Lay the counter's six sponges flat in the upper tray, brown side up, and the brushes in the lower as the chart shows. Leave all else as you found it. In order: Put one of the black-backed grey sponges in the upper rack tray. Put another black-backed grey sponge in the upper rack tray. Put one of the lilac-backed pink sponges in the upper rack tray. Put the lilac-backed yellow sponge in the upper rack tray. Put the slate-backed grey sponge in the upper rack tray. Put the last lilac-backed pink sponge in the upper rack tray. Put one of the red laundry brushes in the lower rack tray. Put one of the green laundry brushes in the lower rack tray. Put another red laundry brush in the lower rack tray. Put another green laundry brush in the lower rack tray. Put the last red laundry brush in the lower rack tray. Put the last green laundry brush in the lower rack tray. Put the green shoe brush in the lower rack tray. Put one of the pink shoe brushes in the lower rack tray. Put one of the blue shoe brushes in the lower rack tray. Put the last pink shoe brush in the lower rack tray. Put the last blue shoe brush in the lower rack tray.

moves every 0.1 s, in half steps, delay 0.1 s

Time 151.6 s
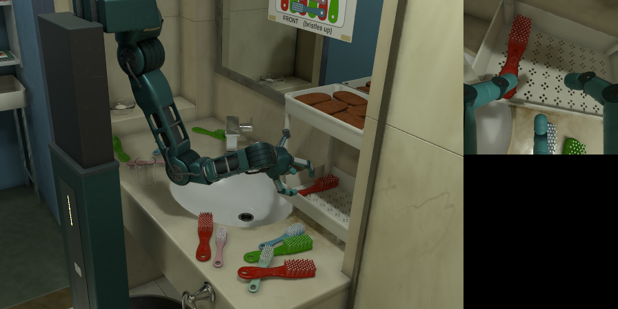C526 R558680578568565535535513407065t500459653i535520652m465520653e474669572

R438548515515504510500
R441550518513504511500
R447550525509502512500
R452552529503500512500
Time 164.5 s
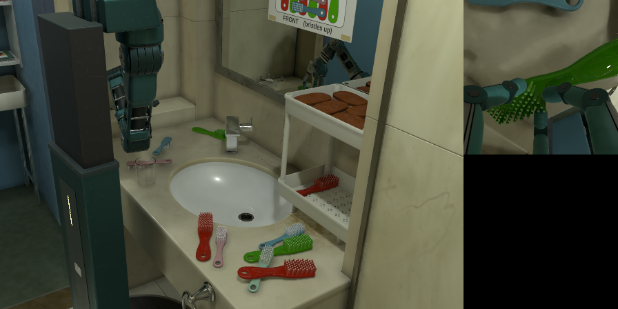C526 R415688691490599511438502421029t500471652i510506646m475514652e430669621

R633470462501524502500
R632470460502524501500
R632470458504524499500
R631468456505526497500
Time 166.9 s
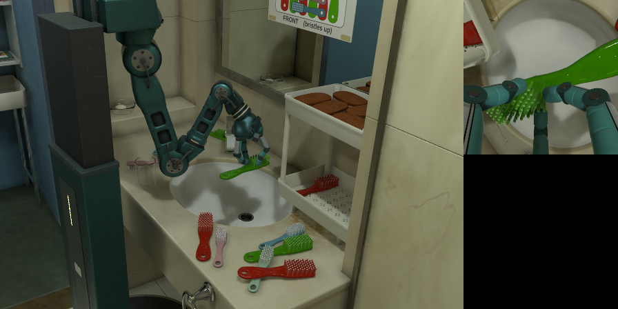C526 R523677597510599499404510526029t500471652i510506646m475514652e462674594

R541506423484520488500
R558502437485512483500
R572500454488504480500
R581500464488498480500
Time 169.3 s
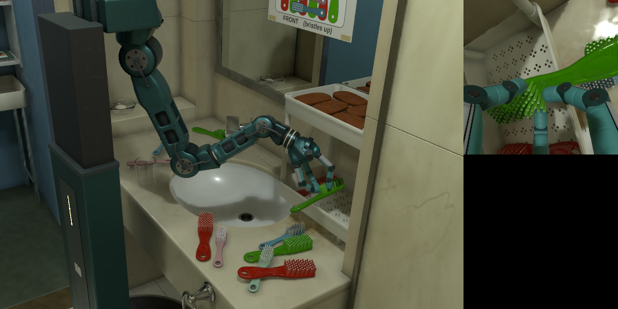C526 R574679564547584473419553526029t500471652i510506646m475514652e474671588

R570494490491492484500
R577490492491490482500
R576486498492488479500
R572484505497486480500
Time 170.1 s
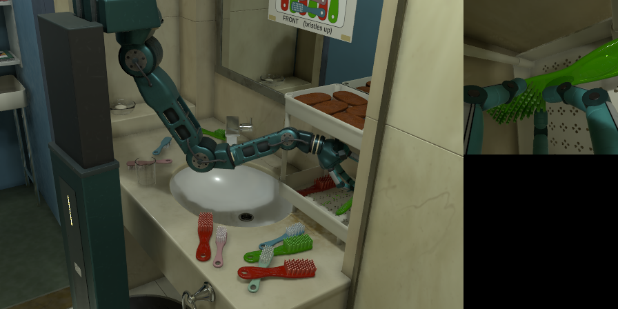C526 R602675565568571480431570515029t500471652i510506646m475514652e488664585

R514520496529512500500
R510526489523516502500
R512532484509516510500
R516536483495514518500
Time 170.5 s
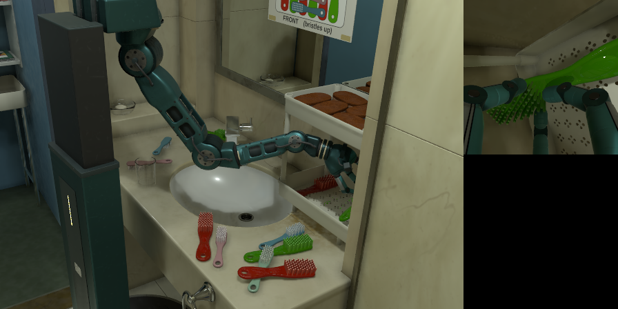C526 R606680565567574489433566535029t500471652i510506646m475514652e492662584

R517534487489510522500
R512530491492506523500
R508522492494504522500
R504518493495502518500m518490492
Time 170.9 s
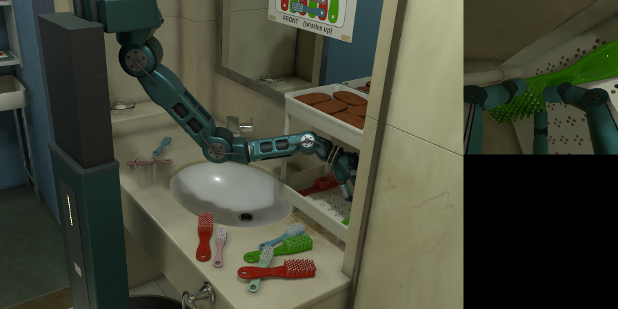C526 R609687561554582481427557538029t500471652i510506646m475514652e500655585

R505514495496500516500
R505514497497500513500
R508508498499500511500
R508508500499500511500
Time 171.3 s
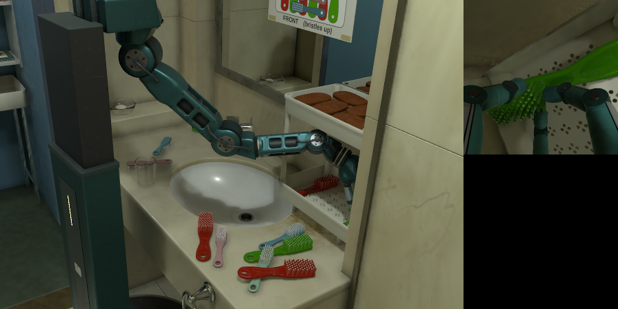C526 R610691560543587477421548537029t500471652i510506646m475514652e506650585

R506506498501500510500
R504506499502500508500
R504506499500500508500
R504506499500500508500
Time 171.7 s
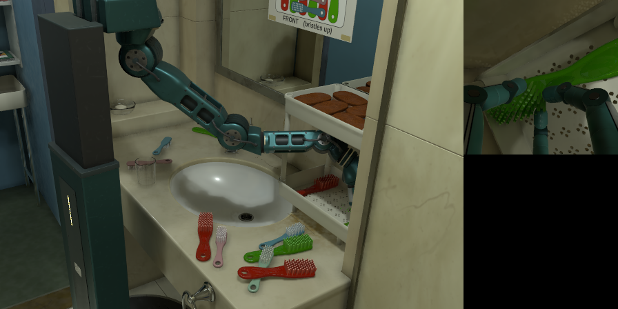C526 R611693559536590478417542537029t500471652i510506646m475514652e510644584

R504506499502500508500
R502508499502500508500
R500510500
R500510500501500502500
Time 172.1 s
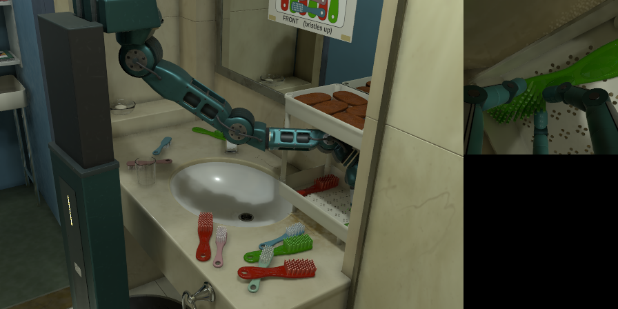C526 R612695559530593478415537537029t500471652i510506646m475514652e514639584

R498508501501500502500
hold
hold
hold
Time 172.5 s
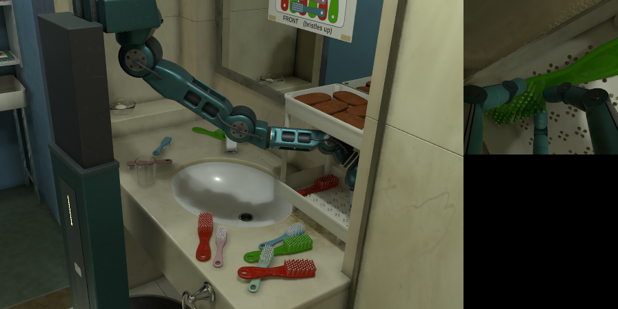C526 R612696559529593478414536537029t500471652i510506646m475514652e515638584

Rt500507498m509495496
Rt500501500m500500501
Rt500499500i501501500m499500500
Rt500499499i502501500m499501500
Rt500498499i503502500m498501499
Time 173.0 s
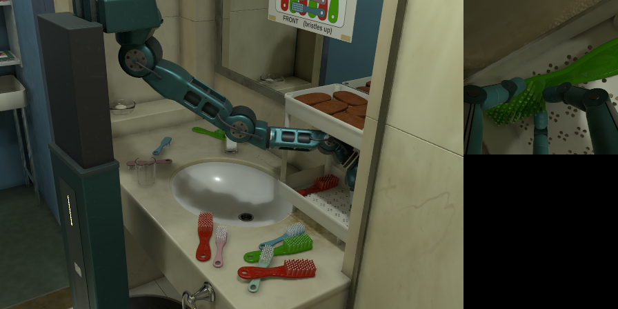C526 R611696559529593478414536538031t500470653i510506646m474515653e514638584

Rt500498500m498501500
Rt500493500i513508504m493504500
Rt500493500i516509505m495503500
Rt500496500i515509505
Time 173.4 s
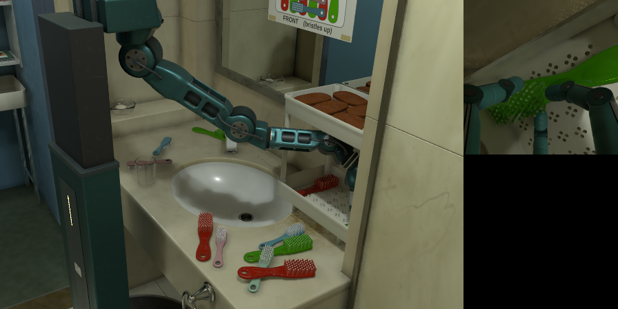C526 R611696559529593479414535537040t500466652i515509647m471517652e514638584

Rt500501500i510505503m499500500
R502498499499500498500t500502500
R502492499498500494500t500501500i503502501
R500488500500500492500
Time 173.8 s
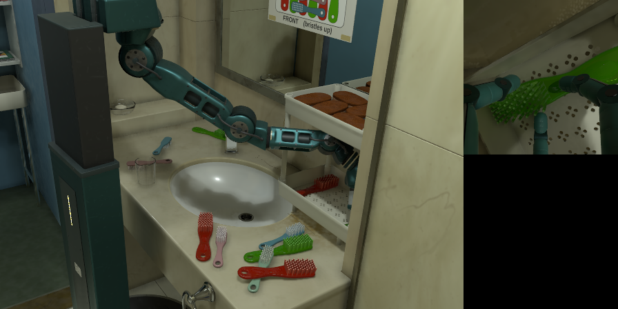C526 R612696559530593478415536537056t500463652i530517652m468519652e514638584

R498488499500500492500
R498486499499502490500
R498484499499502490500
R498484501500500492500
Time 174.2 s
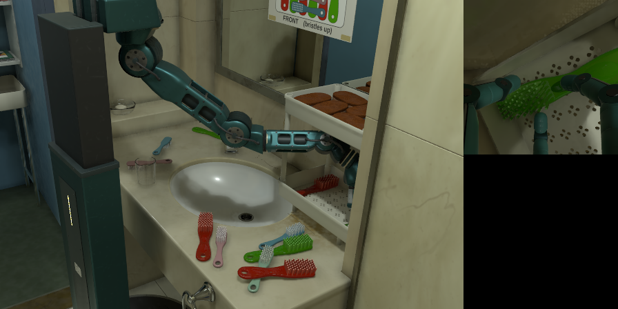C526 R612693559536591478417542538057t500463652i531518652m468519652e511643584

R496484499500500492500
R496490499500500492500
R498494499499500496500
hold
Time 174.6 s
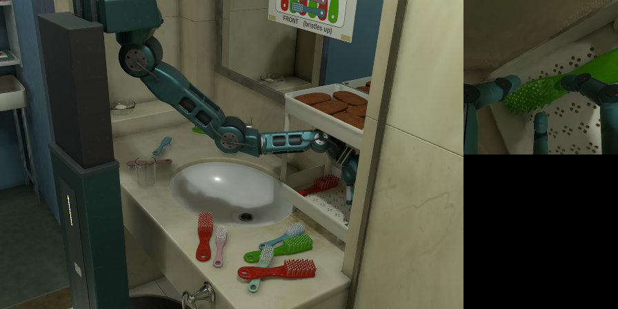C526 R611690559541588478420547538057t500463652i531518652m468519652e507648584

hold
hold
R490500503497498497500t500495500i504503500m497502500
R476500504494496493500
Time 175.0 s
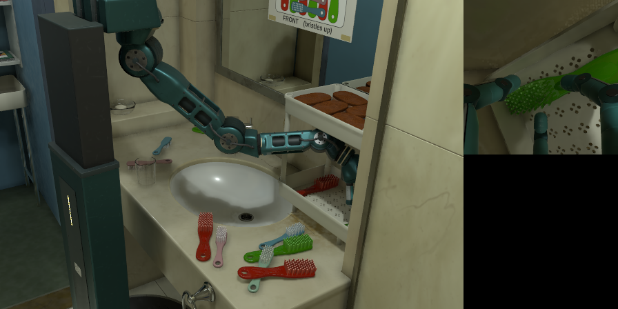C526 R611690559542588477420548537057t500463652i531518652m468519652e507648584

R464496505492496492500
R457490503494496491500
R447484502498496492500
R440478500500498492500
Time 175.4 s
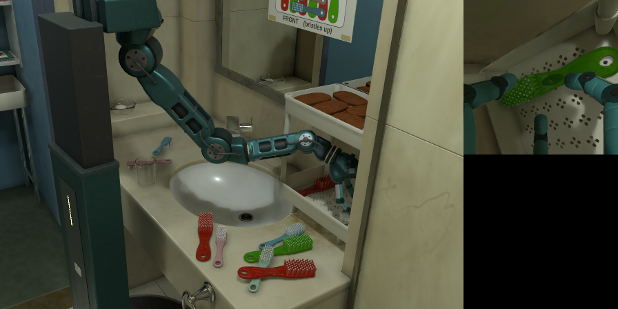C526 R603688560548584475422554532066t500459652i535520652m465520652e498657585

R435472499505500495500
R431472498508500500500
R431476496511500503500
R431486496516502504500
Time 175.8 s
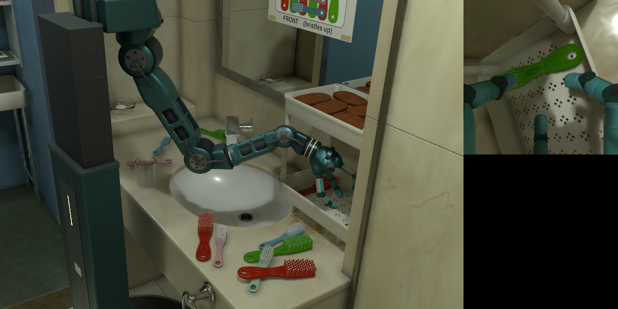C526 R588682560551583478424555534066t500458652i536521652m465520652e485666585

R425498497522502504500
R420508497527502507500
R418512497528502511500
R419516499528500513500
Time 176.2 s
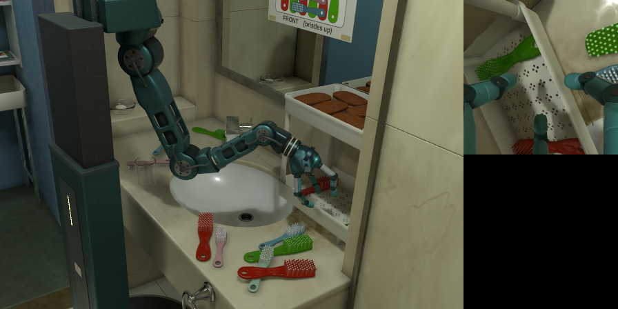C526 R572682559547588492423546544066t500458652i536521652m465520652e475670584

R419518501531500514500
R418520501534500518500
R407524502537498523500
R397526503541494528500
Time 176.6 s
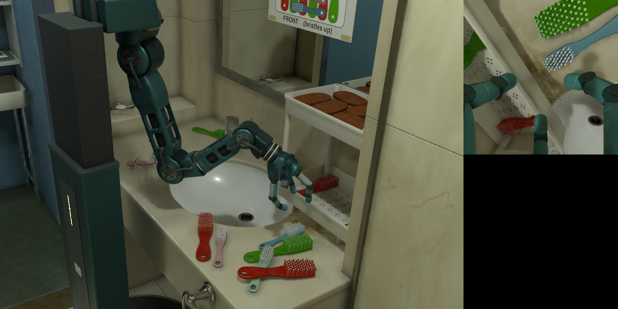C526 R553686561537592513418526552066t500458652i536521652m465520652e466673582

R396524505541492530500
R394524506541492530500
R398520505541492530500
R404518505539492529500
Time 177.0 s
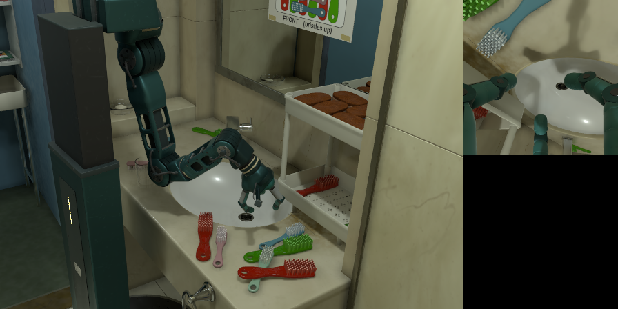C526 R530691563517589542414493550066t500458652i536521652m465520652e459674579

R421514505531492525500
R441510503524494518500
R469506502515496510500
R490502501
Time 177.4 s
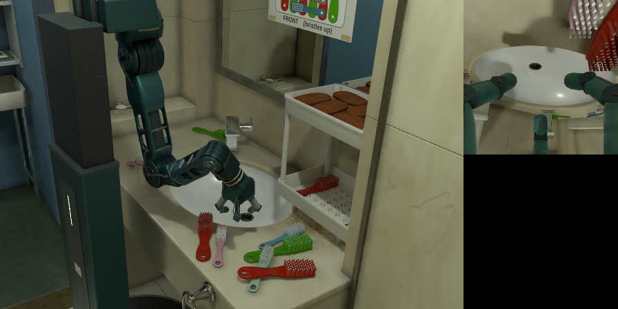C526 R514694564502579561414470542066t500458652i536521652m465520652e456675577

hold
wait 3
R499500498
R499502498
hold
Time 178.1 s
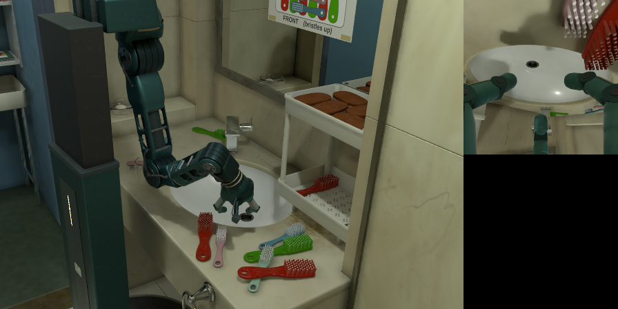C526 R513694564501579562414469541066t500458652i536521652m465520652e456675576

hold
hold
B496500500
B484500500
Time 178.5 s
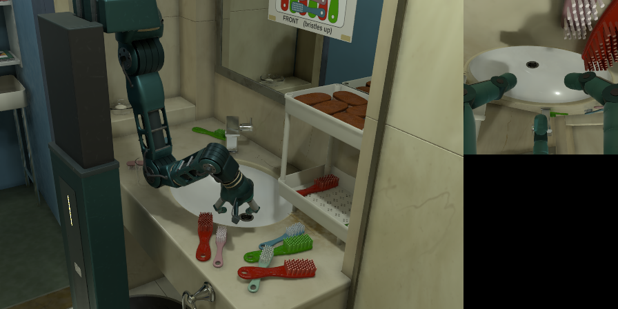C526 R513694564501579562414469541066t500458652i536521652m465520652e456675576

B468500500
R494496493500500500500 B456500500
R492496492 B450500500
B451500500
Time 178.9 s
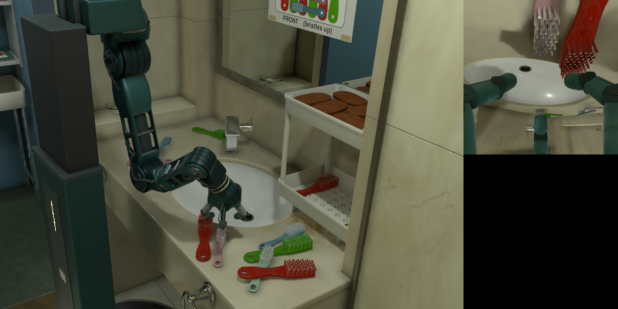C526 R502694555501579562414469541066t500458652i536521652m465520652e447675569

B458500501
B472500501
hold
hold
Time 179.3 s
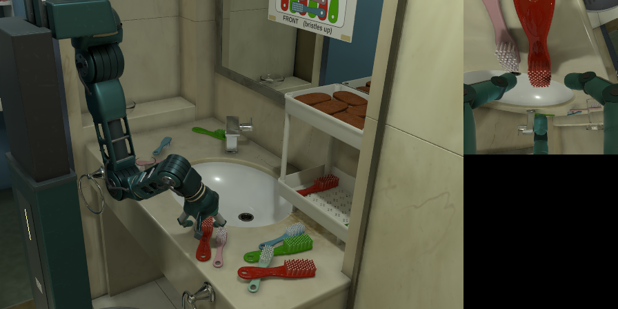C526 R489694544501579562414469541066t500458652i536521652m465520652e433675558

hold
hold
hold
R496500501
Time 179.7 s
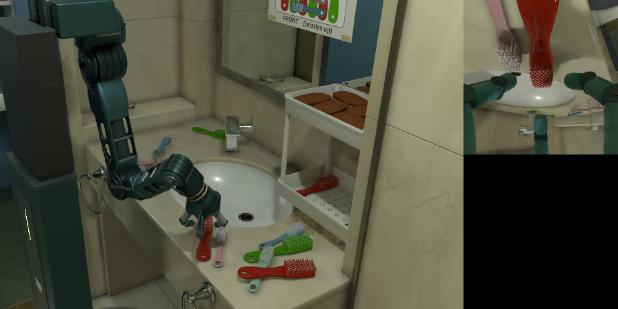C526 R491694546500579562414469541066t500458652i536521652m465520652e433675558

R498512523498496499500
R502524545498494499500
R501536551498496499500
R499542544
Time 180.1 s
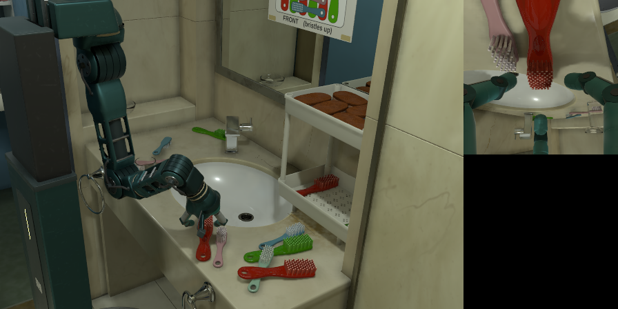C526 R490698551499580561413470539066t500458652i536521652m465520652e431675561

R497540534
R499532525
R500520515500500500500
hold
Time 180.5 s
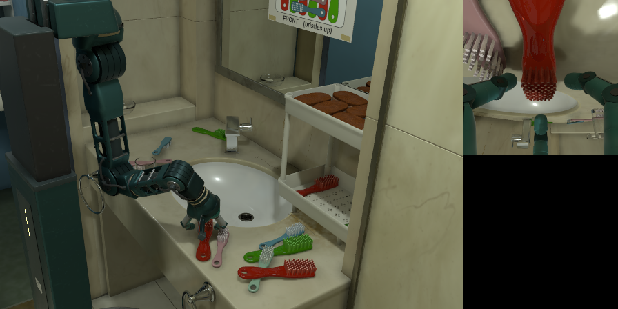C526 R490705558499580560413470539066t500459652i536521652m465520652e425676567

hold
hold
hold
hold
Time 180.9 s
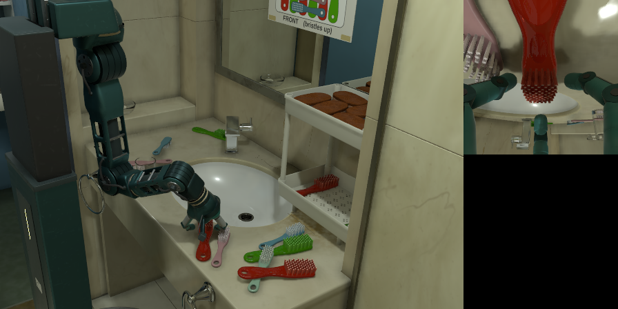C526 R490706559499580560413470539066t500459652i536521652m465520652e425677567

Rt500505500i496497500m505497500
Rt500511500i491495500m509495500
Rt500511500i490494500m510494500
Ri494496500m506497500
Rt500503499i495497499m505497499
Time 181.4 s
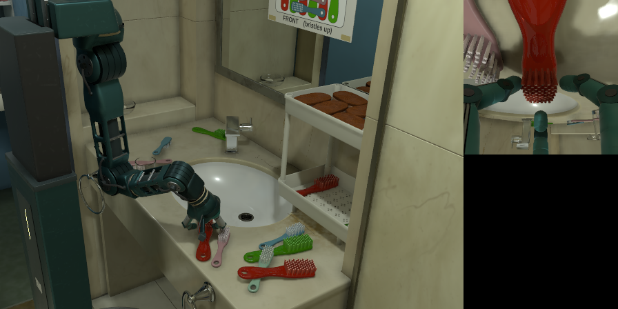C526 R490706559499580560413470539049t500468652i529516652m472516652e425677567

Rt500508497i490494496m510494496
Rt500513495i484491493m515491493
hold
R498490499t500513496i484491494m508495497
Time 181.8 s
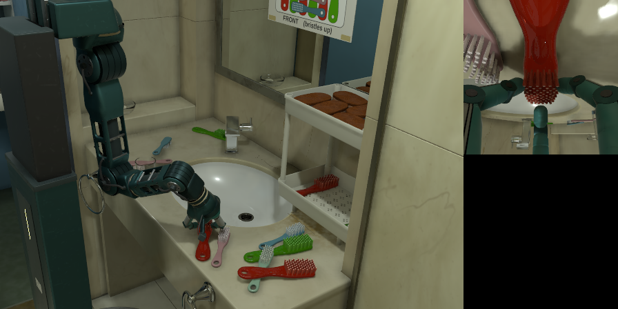C526 R490706559499580560413470539036t500471651i525515652m482510649e425677567

R495474497
R500456494499500498500m501499500
R508442490501504496500
R519444485502508491500
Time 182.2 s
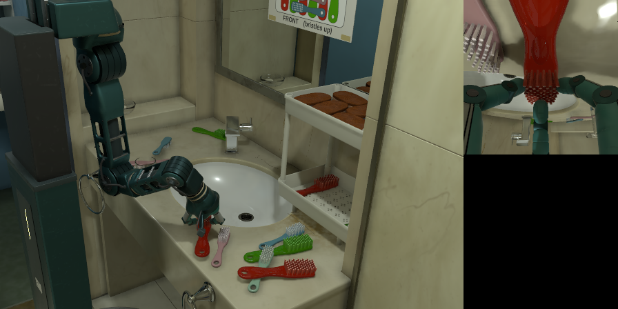C526 R490701558500580560413471539030t500471652i525515652m490506646e426676566

R525456479503512487500
R523472479501510489500
R512488491
hold
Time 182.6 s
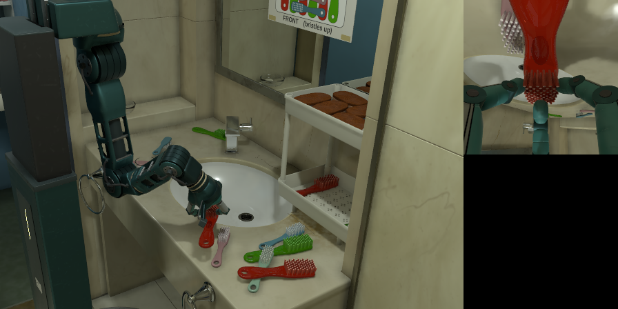C526 R494691554510579560414477545030t500471652i525515652m490506646e430676563

R500500500
hold
B504500500
B516500500
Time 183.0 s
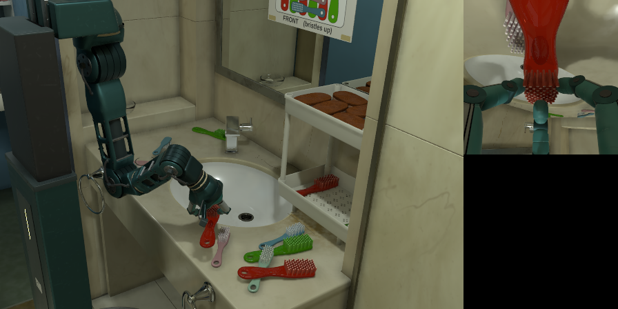C526 R495691554511579560414477545030t500471652i525515652m490506646e430676562

B532500500
B545500500
B551500500
B549500500
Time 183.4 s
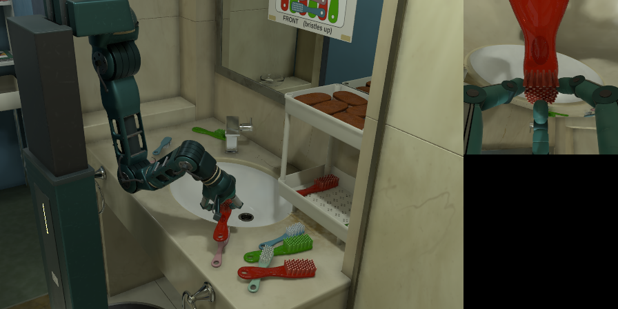C526 R506691563511579561414477545030t500471652i525515652m490506646e439676570

B540500500
B525500500
hold
hold
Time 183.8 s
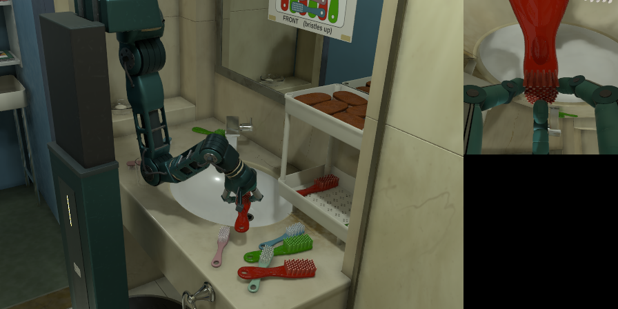C526 R518691573510579560414477545030t500471652i525515652m490506646e453676581

hold
hold
hold
R526490503499506496500
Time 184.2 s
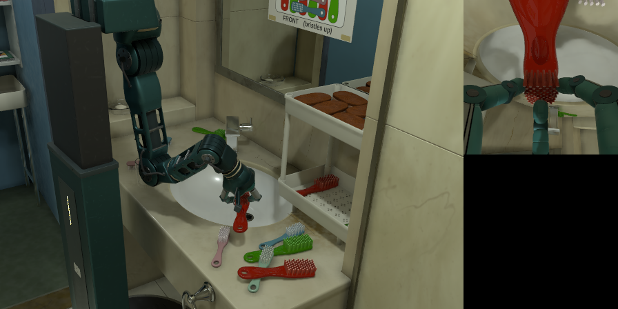C526 R517691572511579561414477545030t500471652i525515652m490506646e453676581

R551476503499512490500
R576464504498516484500
R593458506497520482500
R595458508497520480500
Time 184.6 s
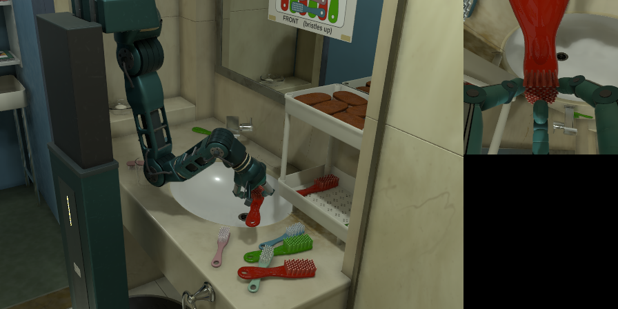C526 R530685573523578558417485553030t500471652i525515652m490506646e456675579

R589462507497518480500
R581470507495516483500
R577478508492516486500
R575488511490514486500
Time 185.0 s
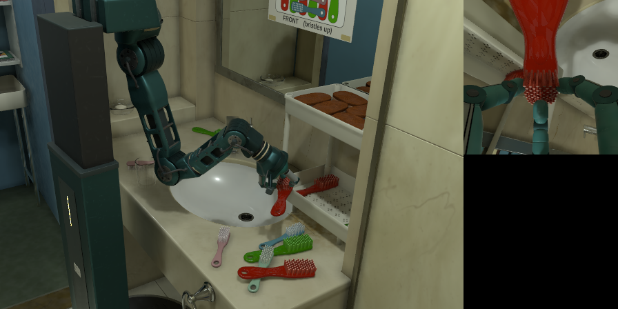C526 R550678574540576551423497564030t500471652i525515652m490506646e465673578

R575496511488512487500
R563502510487510489500
R547504506490506492500
R524504504
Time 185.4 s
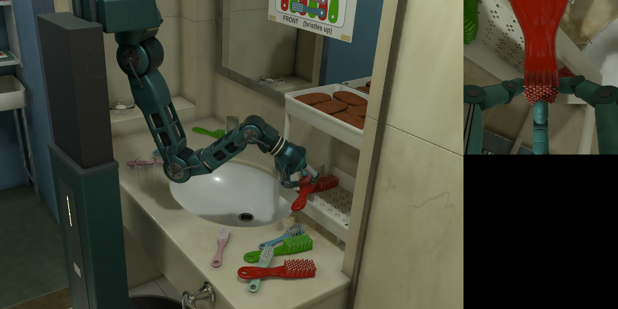C526 R565677576549576541428509569030t500471652i525515652m490506646e471671580

R506502500498502499500
hold
hold
R526504503495500495500
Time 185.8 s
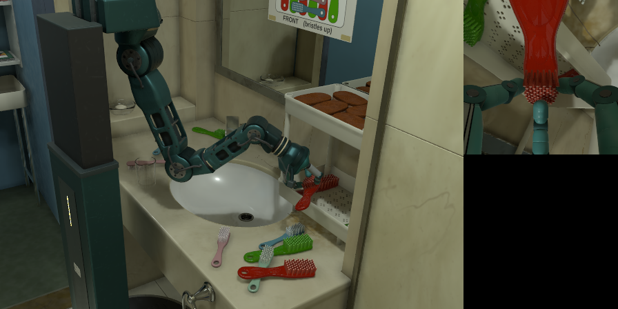C526 R567677576551577539429511570030t500471652i525515652m490506646e472671581

R553508504487498491500
R570514506482498488500
R579518508480500489500
R581520509480500487500
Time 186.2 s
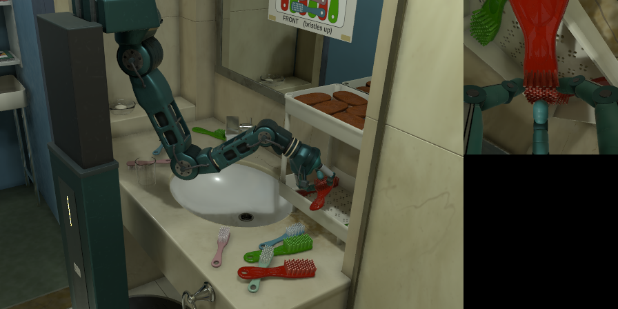C526 R579680577555577533430522568030t500471652i525515652m490506646e476670582

R579520508480502489500
R576524504487508491500
R573524501497514495500
R557524497508520500500
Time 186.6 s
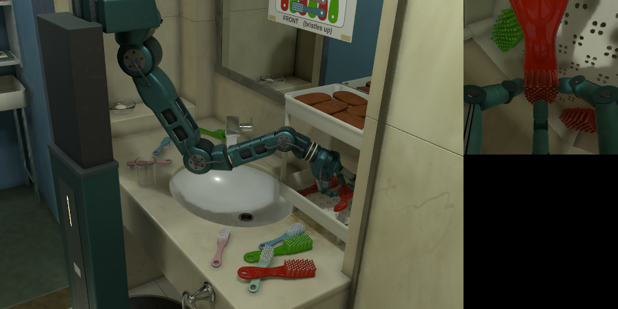C526 R596685578561576522434534567030t500471652i525515652m490506646e485665584

R540520493516526504500
R523516492521528507500
R513512494521528507500
R509510495518524505500
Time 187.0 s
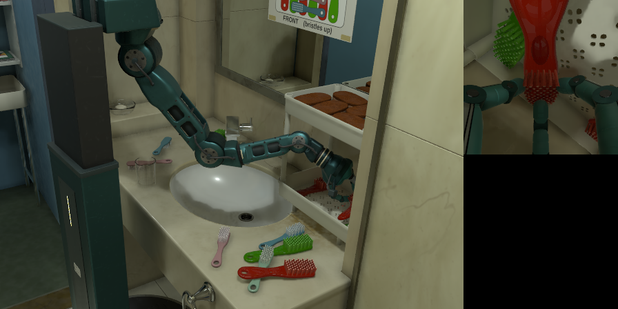C526 R604689576562576520446522581030t500471652i525515652m490506646e493660585

R509510495516522506500
R507508496514522507500
R505506497512520507500
R506504498512518507500
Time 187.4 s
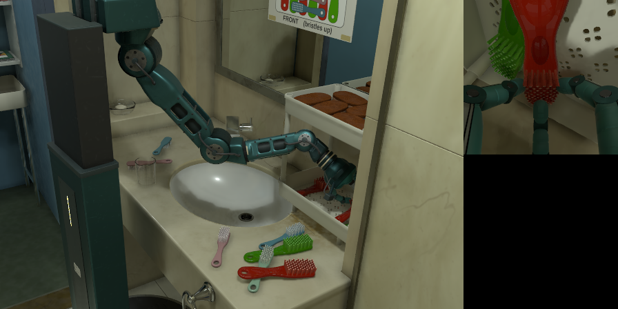C526 R606691576562576519460510591030t500471652i525515652m490506646e497657585

R506504500512518507500
R506502500512518505500
R504502499512516505500
R503502497510516508500
